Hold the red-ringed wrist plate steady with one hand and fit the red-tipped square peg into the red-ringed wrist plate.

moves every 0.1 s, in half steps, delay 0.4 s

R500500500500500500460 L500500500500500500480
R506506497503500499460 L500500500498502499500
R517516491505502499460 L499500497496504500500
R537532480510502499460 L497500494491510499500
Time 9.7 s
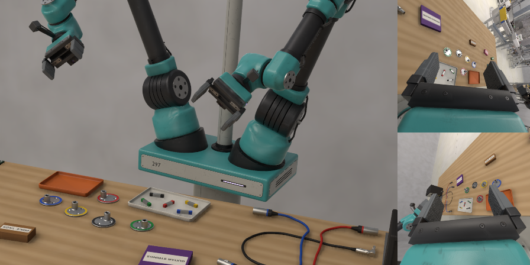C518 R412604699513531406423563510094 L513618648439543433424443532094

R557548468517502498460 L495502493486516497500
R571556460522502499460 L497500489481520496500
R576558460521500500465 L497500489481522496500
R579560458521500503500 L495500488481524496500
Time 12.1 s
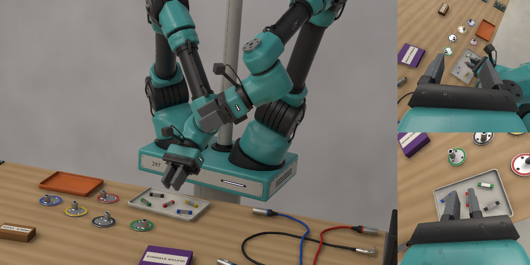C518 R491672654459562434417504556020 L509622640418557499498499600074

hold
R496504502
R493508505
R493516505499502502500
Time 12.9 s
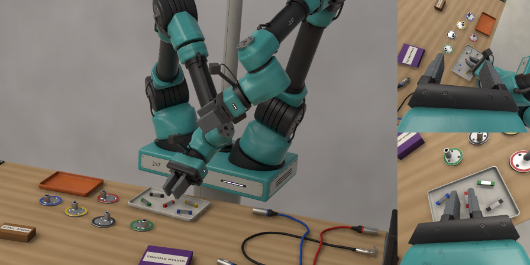C518 R491676655451557435420500560020 L508623640420560501502500600074

R501506498
hold
hold
R501500503500500500480
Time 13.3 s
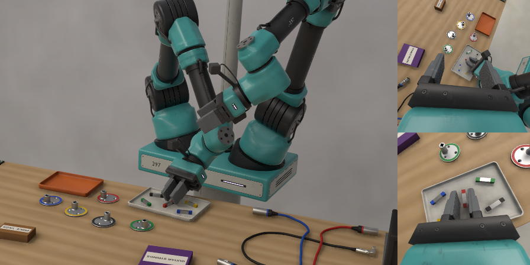C518 R490680655450557435420500561020 L508623640420560501502500600074

hold
R500500500
hold
hold
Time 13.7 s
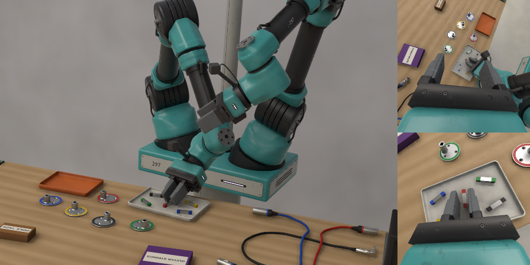C518 R491680655450557435420500561020 L508623640420560501502500600074

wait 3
R497488501500498500500
R493476500505494503500
R483472502521478512500
R474472501536462521500
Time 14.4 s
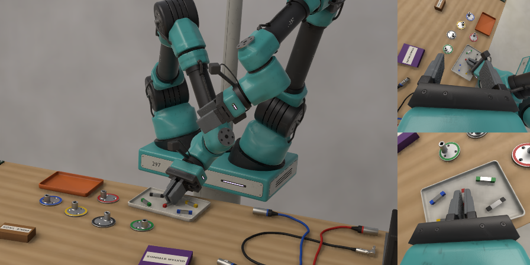C518 R491680655450557435420500561007 L508623640420560501502500600074

R471476502543454525500
R473484503542450524500
R474490501538448522500
R476492502535448520500
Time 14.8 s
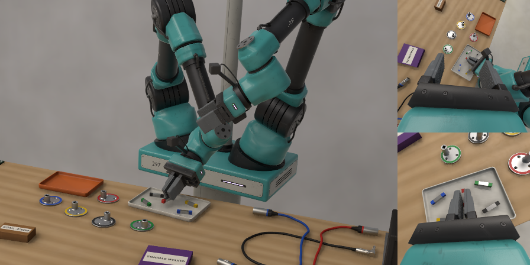C518 R489677655453560435416492554007 L508623640420560501502500600074

R477492503531446518500
R476494502527442518500
R477496500522442517500
R477494500518440517500 L497502501
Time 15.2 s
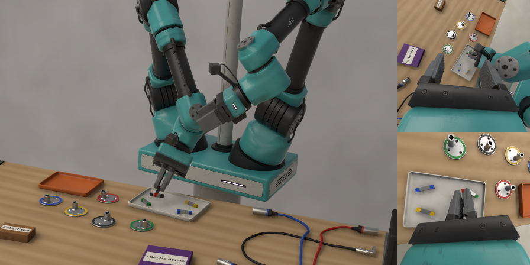C518 R483673656464572440407465514007 L508623640420560501502500600074

R478494501513436517500 L495504501
R476494502508432518500 L492508502501500503500
R476496502501430522500 L487510502
R474496501496428523500 L481516505501502503500
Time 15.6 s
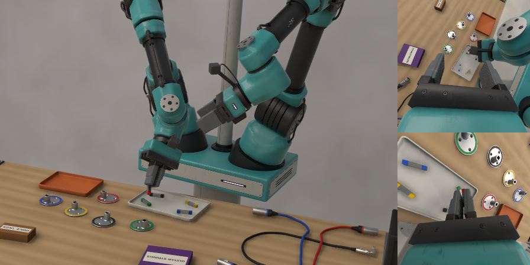C518 R478672656478580444417455468007 L508623640420560501502500600074

R475494499492428526500 L475520507
R474496501487426527500 L470526508502502501500
R476496502482428527500 L464530511502502504500
R477496500480430528500 L458536513502502504500
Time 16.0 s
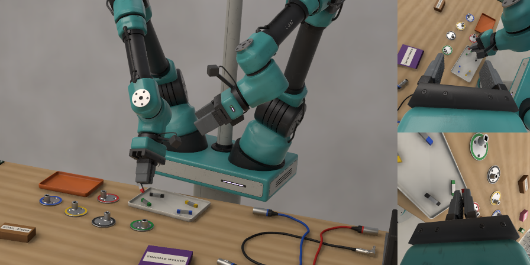C518 R474670657493582443445450434007 L507624641420559501501500600074

R477496500480430528500 L453538514502502504500
R476498502479432529500 L449542517502504504500
R477498503479434529500 L445544519
R477498503477432528500 L442546520501502503500
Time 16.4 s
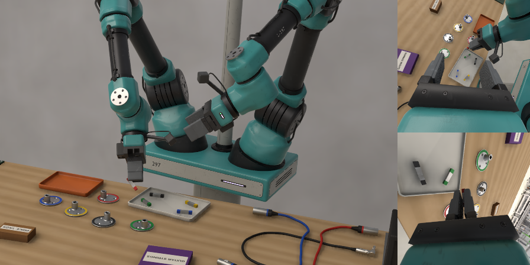C518 R468669657512577437504436423007 L500629643418558503503499600074

R477498503476432530500 L444546521501502503500
R476500502474434529500 L444546521502502501500
R476500505474432529500 L443548523502502501500
R476500505473434526500 L444548521502502501500
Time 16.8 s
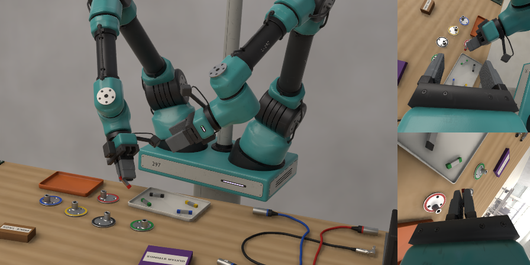C518 R463669657530571437554433449007 L489639646417556506505497600074

R477500503472434528500 L447546520
R476502505472434528500 L445548519
R476502505472432525500 L445548519499500497500
R475504504472432525500 L447550520
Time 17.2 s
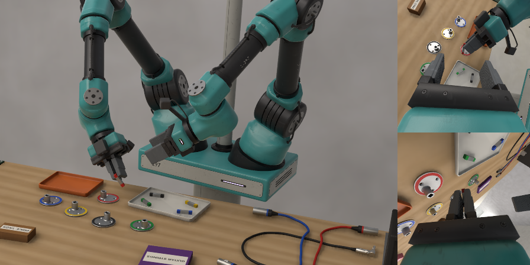C518 R458668658546568443582443498007 L476649652417555508507496600074

R475504507473430526500 L447552520497498498500
R477506508476430526500 L450552520497498498500
R475506507481432526500 L456546516498496496500
R475508507486434524500 L464542511498494496500
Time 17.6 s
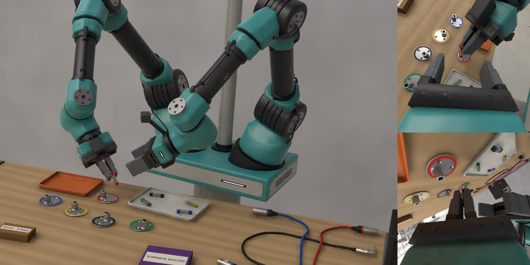C518 R453668659558568456579466551007 L464660656417556508507496600074

R480510507490440522500 L471536506496494495500
R484510504495452518500 L480528502
R489508503498470512500 L490518501499498497500
R494508503499484506500 L496510500498498499500
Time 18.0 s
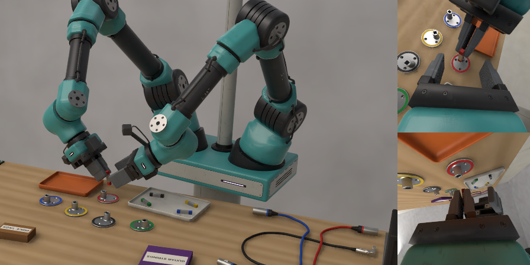C518 R447669661563574476545491589007 L453671660418558506506498600074

hold
hold
R500500500500500500500
hold
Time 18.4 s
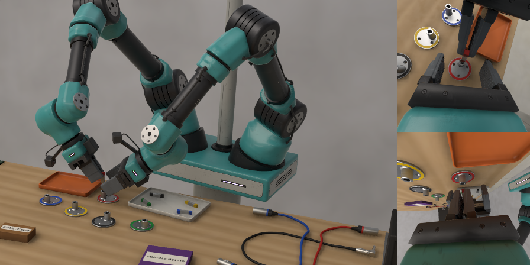C518 R444671662559581493513499599007 L449677661420560502503500600074

hold
R501500498502500501500 L497504498501498498500
R501502498 L493510496
R504504498500498500500 L490516497
R504504498499498502500 L493520496
R504504498501498503500 L497518498
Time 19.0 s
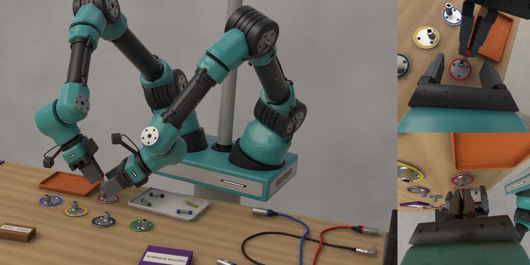C518 R443672662558582495508500600007 L448678661420560501502500600074

R503504499 L500516500
R501504498 L500510500
R501502498 L500506500
hold
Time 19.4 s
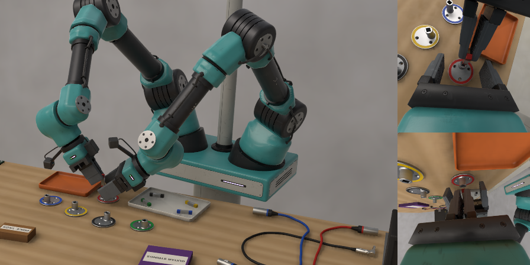C518 R444673662557582496507500600007 L447681661420561501501500600074

hold
L500500500500500500476
hold
hold
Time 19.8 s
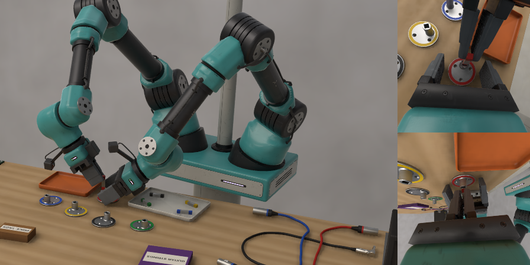C518 R444673661556583497507499600007 L447683660420560501501500600074

hold
hold
hold
hold
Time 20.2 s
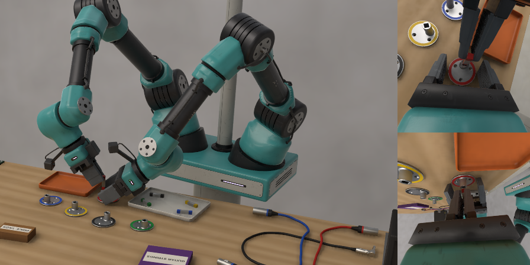C518 R444673661556583497507499600007 L447683660420560501501500600061

L500502500
hold
L500504500
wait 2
R500504500
R500506500
R500508500
R500508500
R500508500
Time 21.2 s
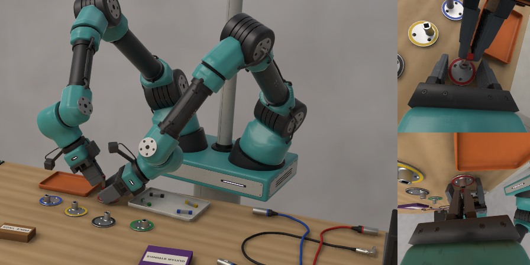C518 R444673661556583497507499600007 L447683660420560501501500600060

R500506500
R500504500
hold
hold
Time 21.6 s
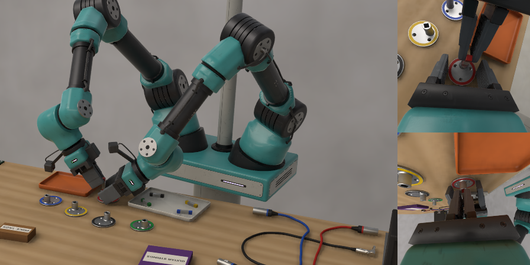C518 R444675661556583497506499600007 L447683660420560501501500600060

R500504500
R500510500
R500512500
R500514500
R500514500
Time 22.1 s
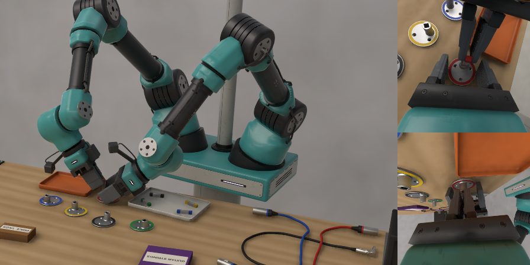C518 R444676661556583497507499600007 L447683660420560501501500600060

R500512500
R500514500
R500516500500500500500
R500516500
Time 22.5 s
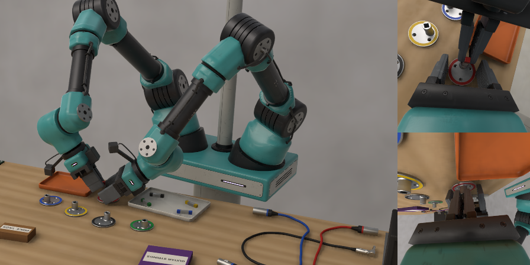C518 R444678661556582497506499600007 L447683660420560501501500600060

R500512500
hold
hold
R500508500
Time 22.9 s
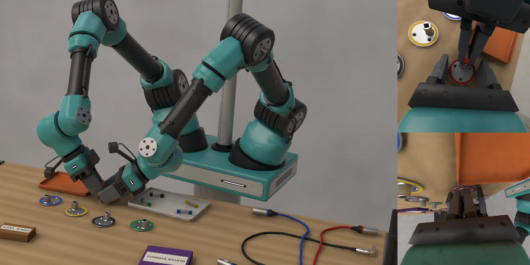C518 R444680661557582497506500600007 L447683660420560501501500600060

R500504500
R500500500
R500498500
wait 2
R500498500500500500510 L500502500
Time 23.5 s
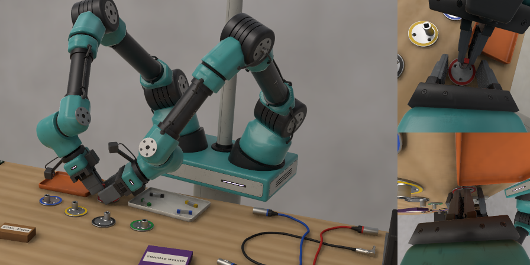C518 R444680661557582497506500600007 L447683660420560501501500600060

R500500500500500500507 L500500500501500498517
hold
hold
hold
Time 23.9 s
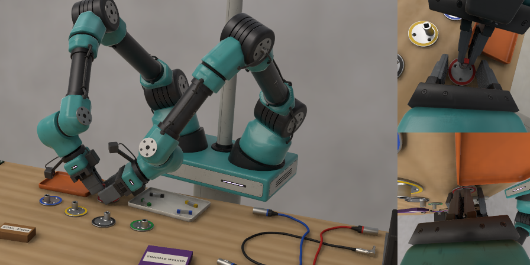C518 R444679661557582497507500600007 L447683660420560501501500600060

R499498502
R495494501 L500494500
R490486501 L504488500
R484472500 L511478501
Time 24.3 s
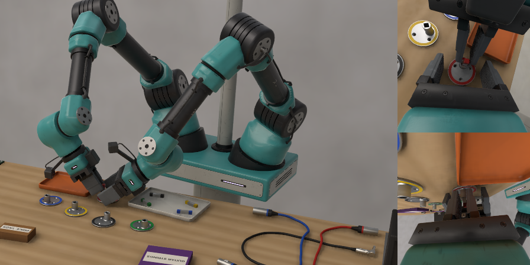C518 R444679661557582497507500600014 L447683660421561501501499600076

R477458500 L516466500
R469448501 L523454500
R469442501500500500521 L532448500
R474444501 L537448500
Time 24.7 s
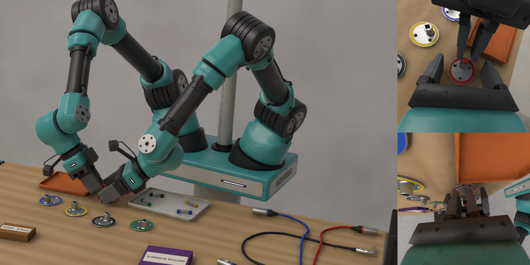C518 R443677662557582497507499600014 L447682661421561501501499600077

R478452501 L535452499
R486466501 L527466502
R491478499 L518478501
R496492500 L507490500
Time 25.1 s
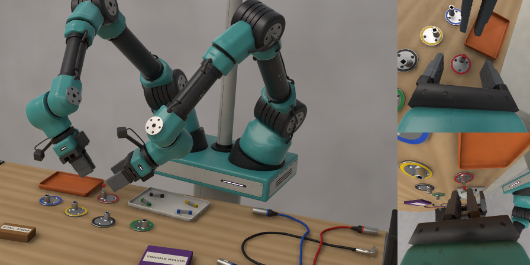C518 R436666662557582496507500600020 L453671660421561501501499600077

hold
L500500500
hold
hold
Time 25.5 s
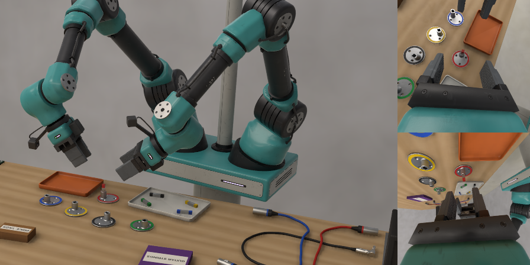C518 R433659662557582496507500600035 L459664660421561501501499600077

hold
hold
hold
hold
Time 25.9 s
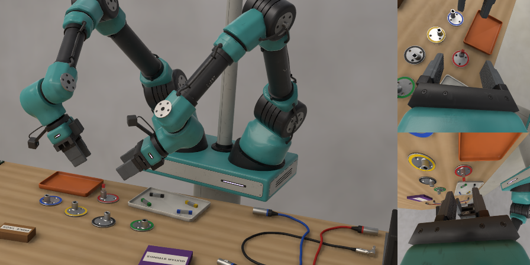C518 R433659662557582497507500600035 L459664660421561501501499600077

hold
hold
hold
hold
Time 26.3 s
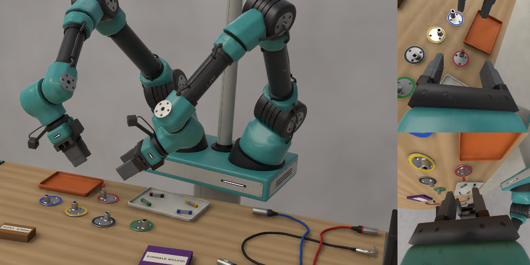C518 R433659662557582497506500600035 L459664660421561501501499600077

done
